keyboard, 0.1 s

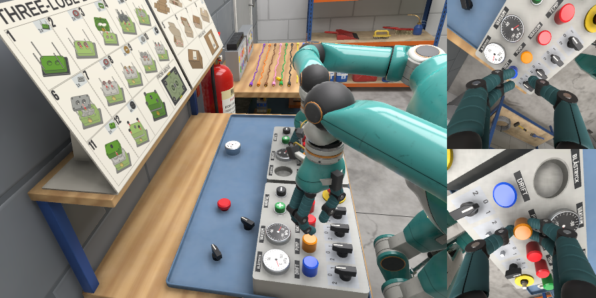R 203 531 759, 0 100 2, -85 -1 52, 18, tips 0 -18 144, 12 17 145, -12 17 146. L 138 447 429, -1 100 0, 89 1 45, 21, tips 0 20 145, 12 -18 147, -12 -19 147. Base. Camera 1435, -4 54 84, 100 8 0

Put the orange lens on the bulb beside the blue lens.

R> x15
